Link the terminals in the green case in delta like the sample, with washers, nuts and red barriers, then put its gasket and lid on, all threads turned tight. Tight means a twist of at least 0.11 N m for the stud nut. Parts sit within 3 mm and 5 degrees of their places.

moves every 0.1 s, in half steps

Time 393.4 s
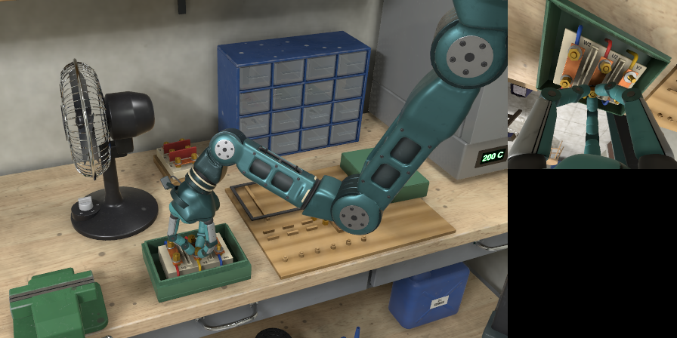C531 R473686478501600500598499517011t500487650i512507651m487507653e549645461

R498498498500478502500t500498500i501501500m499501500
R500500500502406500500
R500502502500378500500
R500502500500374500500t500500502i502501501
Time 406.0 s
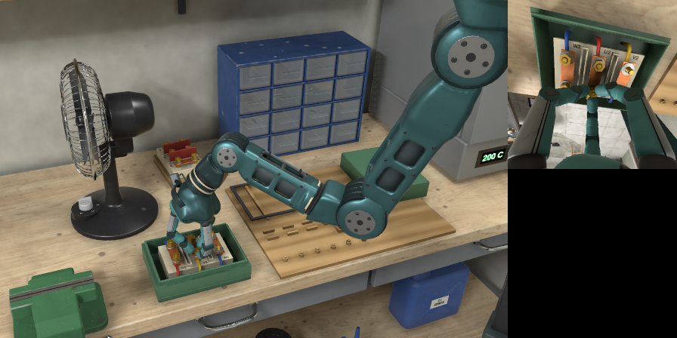C531 R473687478500600500600500503013t500486650i512507649m486508651e551646459

Ri498499499
R500502498
R500502498500496500500
R500502498500460500500i497498499
R500502500500414498500t500501500
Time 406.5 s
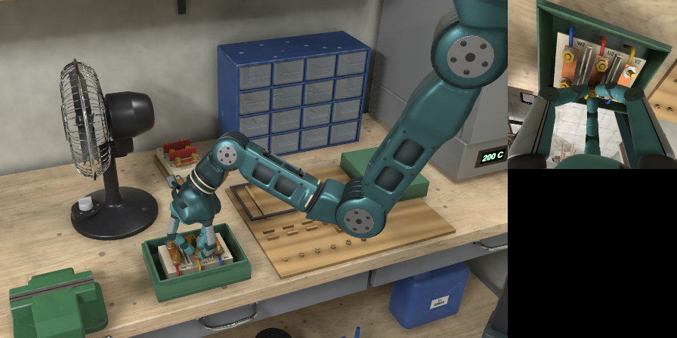C531 R473687478500600500598500522013t500486650i512507649m487508651e551646460

R500500500500384498500
R498500500498376500500t500495503i504503503m499501502
R498500500498376500500i506503503m502499501
R498500500498378502500
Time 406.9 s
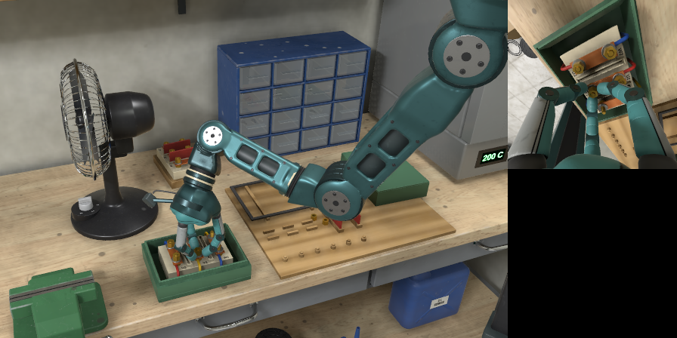C531 R473687478501600501547499588019t500481653i516509652m487508652e543641466

R498498500498414502500t500498500m504498500
Rt500503499i498499500m503498499
R500498502500532500500t500509496i490494495m510494494
R500500502502588498500t500514494i483490491m517490489
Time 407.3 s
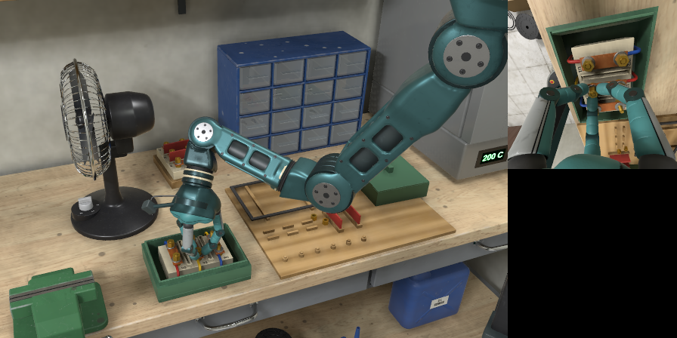C531 R473687478500600500538500593012t500486650i513508650m488507652e538639469

R500500502502618500500t500513494i484491491m519489488
R498498500500624500500t500509496i488493494m514492491
R500498500500624502500t500503499i496498498m506497497
R500498500500620502500t500499500i501501500m499500500
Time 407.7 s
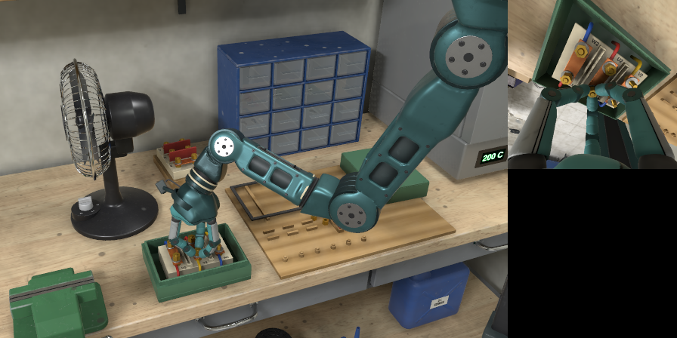C531 R473687478500600500595500531011t500487651i512507650m489507652e549645462

R500498500500546502500t500498500i502501500m499501500
R500500500500452500500m499501500
R500500500500392498500t500499500
R498500500500376500500t500498502i502501502m500500501
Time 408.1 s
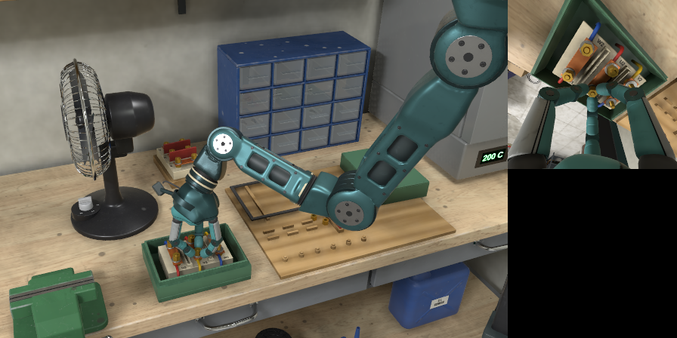C531 R473687478501600500580499560014t500484651i514508650m487507652e548644463

R498500500500374500500t500501502i500500502m503498501
R498500500500378502500t500502501m504498500
R500498500498414500500t500505500i497498500m500500499
R500498500498464500500t500505500i496498500
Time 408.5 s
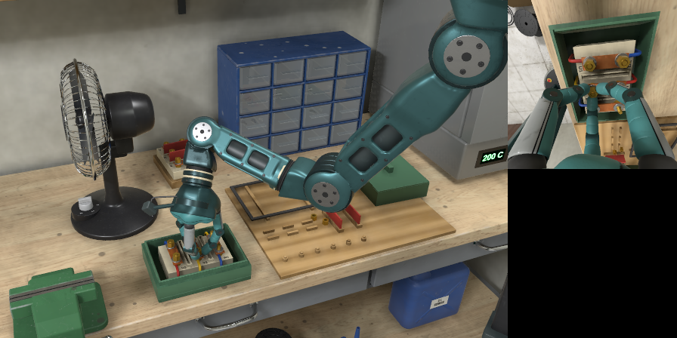C531 R473687478500600500522500598013t500487653i513508652m487508653e538638469

R500500502500530498500t500505500i496498500
R500502502500586498500t500499500i498499500
R502500500500618500500t500505497i494497497m508495497
R502500500500626502500t500509496i491495495m511493495
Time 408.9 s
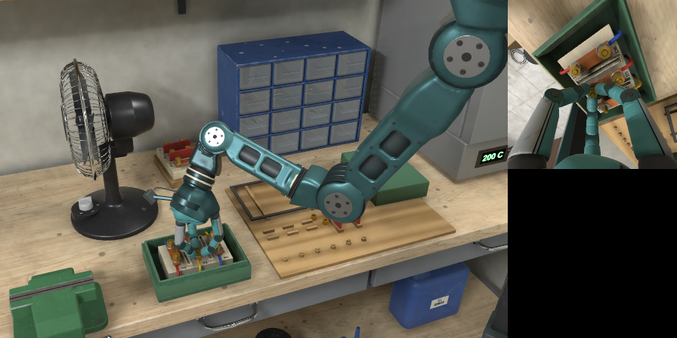C531 R473687478501600500573500568010t500487653i512507653m488507652e544642466

R502500500500626500500t500504499i496498498m504498498
R500500498500620500500t500500501i501500500m498501500
R500500498502546502500t500499500i502501500m497502500
R502500498502452502500t500498500i502501500m497502500
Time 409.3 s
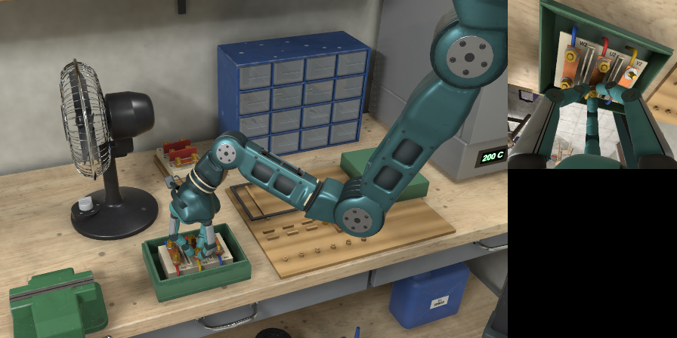C531 R473687478500600500597500522014t500486654i514508653m486508652e551646460

R502500500502392500500t500497500i502501500m497502501
R500500502500376500500t500503499i499499500m501499500
R498500502500374500500t500503499m505497500
R498500502500378500500
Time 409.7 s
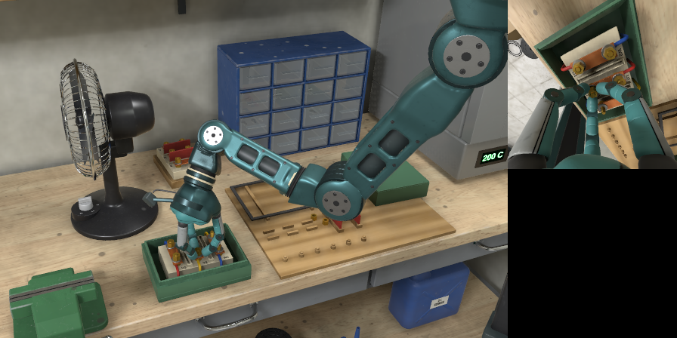C531 R473687478500600500547500588014t500486653i514508653m486508653e543641466

R500500500498414500500m505497500
R500498500498464500500t500507497i493496496m506497496
R500498502500532500500t500512494i486492492m513493491
R500500502502588498500t500512494i486492492m513492491
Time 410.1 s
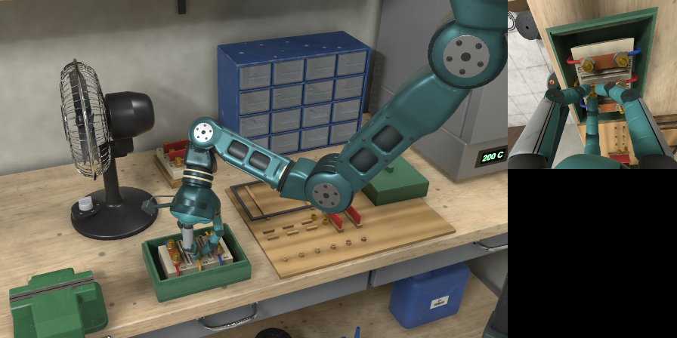C531 R473687478500600500538500593009t500488652i512507652m488507652e538639469

R500498500500618498500
R502498500500626500500t500512494i486492492m514492492
R502498500502626502500t500514493i484491490m516491490
R502498500502622502500t500512493i485492491m514492491
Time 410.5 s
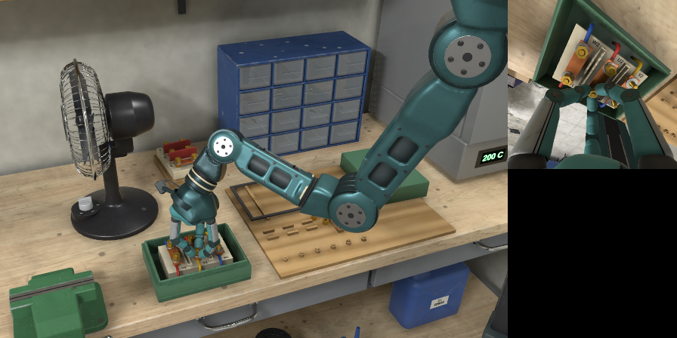C531 R473687478501600500595499531009t500489652i512507652m488507652e549645462

R502498500502586502500t500505498i494496497m506496497
R500498498500540502500t500499500i501500500m499500500
Rt500499500
R502498500t500498500i501500500m499501500
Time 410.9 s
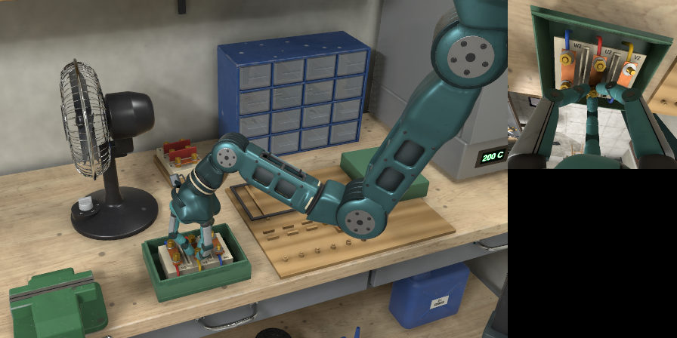C531 R473687478499600499600501504013t500487653i514508653m487508653e552646459

Rt500498499i501500499m498501499
Rt500495499i503502499m496502499
Rt500490500i507504500m493504500
R500500500t500492500m495503500
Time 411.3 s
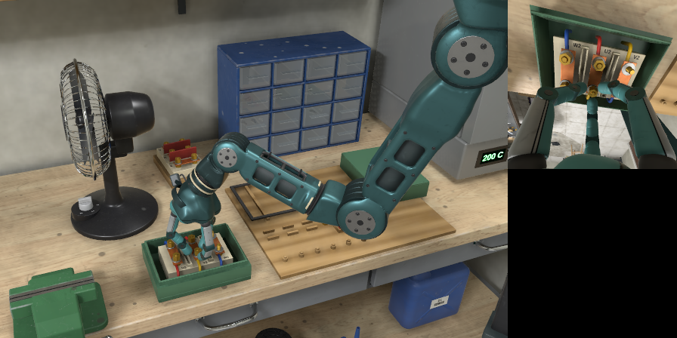C531 R473687478500600500600500504025t500479652i518511652m482510652e552646459

Ri503502501m497502501
Rt500499500
hold
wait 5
R500500502500452498500t500501500m501500500
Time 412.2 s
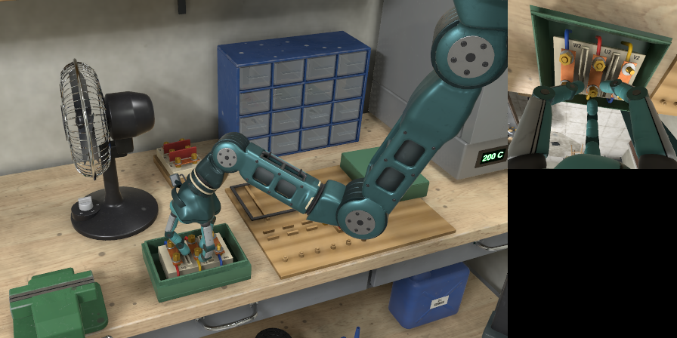C531 R473687478500600500600500506030t500477652i520512653m480512653e552646459

R500500502500404498500
R500498502500378500500
R498500502500376502500
R498500502500376502500
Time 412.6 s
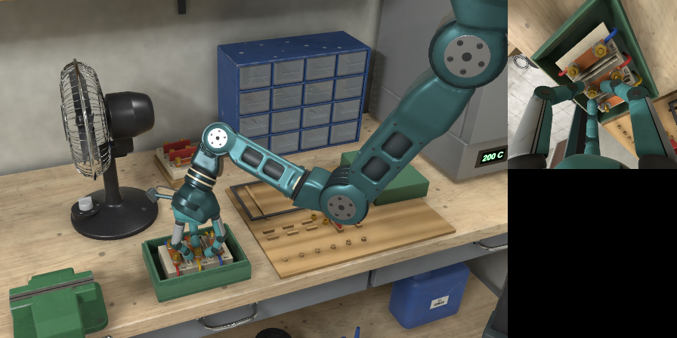C531 R473687478500600501562500579029t500477652i520512653m481511653e545643465

R498498500498384500500t500502500i497498499m503498500
R498498500498424500500t500504500i495497499m505497500
Rt500504500i495497500
R502500500500494500500t500504500i496498500m505497500
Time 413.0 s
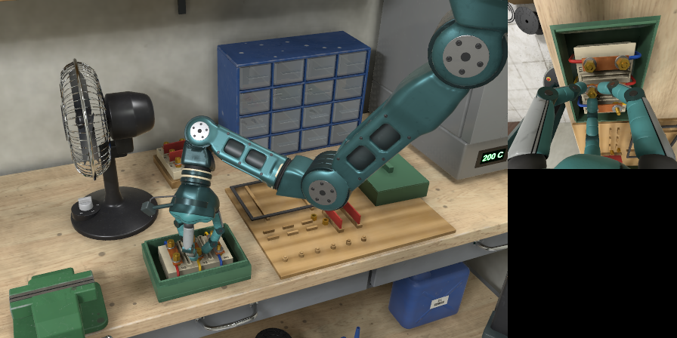C531 R473687478500600500522500598019t500481652i516509653m485509653e537638469

R502500500500500500500t500504500i496498500m505497500
Rt500504500i495497500m505497500
R500500500t500504500m501499499
Rt500504500i495497500m500500499
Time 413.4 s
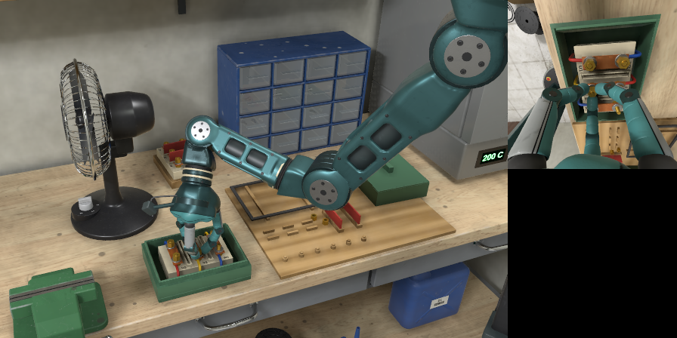C531 R473687478500600500522500598012t500486653i512507653m487507653e537638469

Rt500501500i498499499m503498499
Rt500507496i489494493m514492493
Rt500513492i481489487m522487487
Rt500514492i481489487m522488486
R500500500500506500500
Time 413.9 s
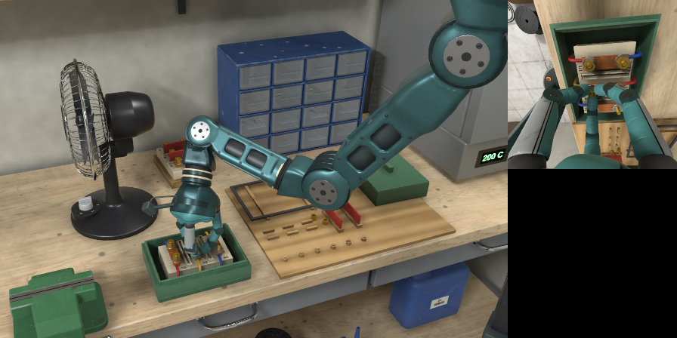C531 R473687478500600500522500598008t500488651i510506652m489506653e537638469

R500500500500538500500i481489487
R500498500500574500500i480489487m521488486
R500498500500594500500t500514492m522487485
R500498498500592500500t500517491i478488484m524486483
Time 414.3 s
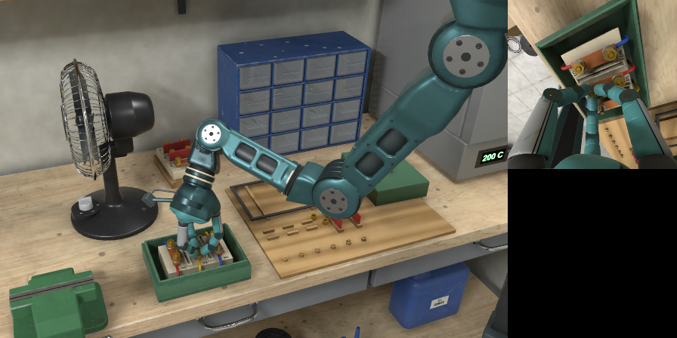C531 R473687478501600500560500580008t500487652i510506652m489507653e543641466

R500498498500562502500t500519489i475486482m527485481
Ri474486481m527484480
hold
hold
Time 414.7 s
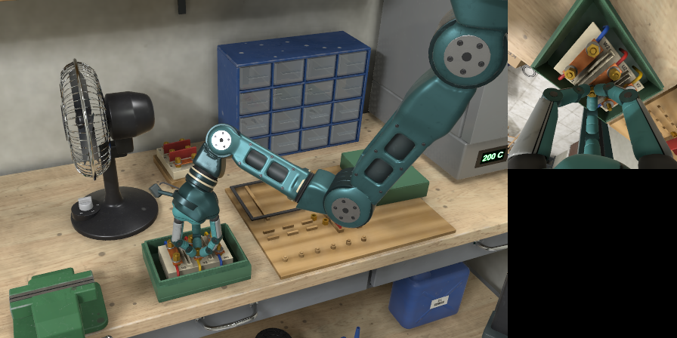C531 R473687478500600500579500561008t500487652i510506652m489506653e547644464

Rt500510495i486492492m515492492
Rt500499500i499500500m501500500
Ri501500500m499500500
Rt500499500i501501500m499501500
Rt500498500i501501499m499501499
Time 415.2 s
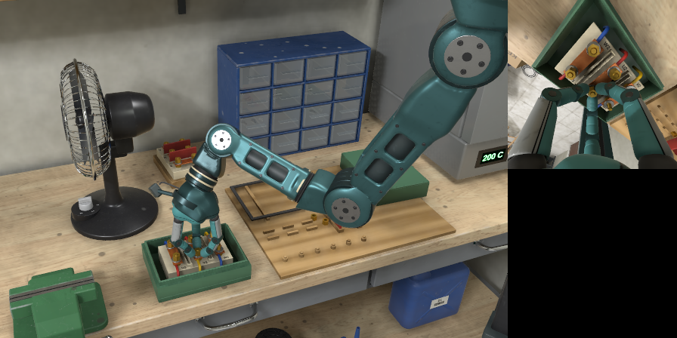C531 R473687478500600500579501561014t500485652i513507653m486508654e547644464

Rt500497500i501501499m499501499
Rt500492500i508504499m493504499
R500500500i509505499
Ri506503500m495503500
